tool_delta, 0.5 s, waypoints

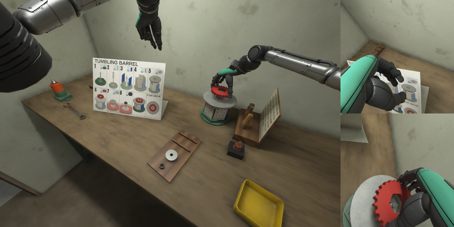R 251 327 552, 1 100 0, -50 0 87, 95, tips 14 -10 124, 21 99 125, 4 100 125, -13 96 121, -28 94 107. L -50 128 569, 21 97 14, 46 3 -89, 18, tips 15 -30 125, 24 -63 125, 6 -63 126, -10 -41 66, -21 -39 59. Base. Head 0 36. Camera 496, 0 65 76, 100 0 0

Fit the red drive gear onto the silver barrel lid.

R500501511501496501485t499516503i500491501m500495500r500497500l500500501 L500500500500499500501t500500500i500500500m500500500r500500500l501500500 B500500500
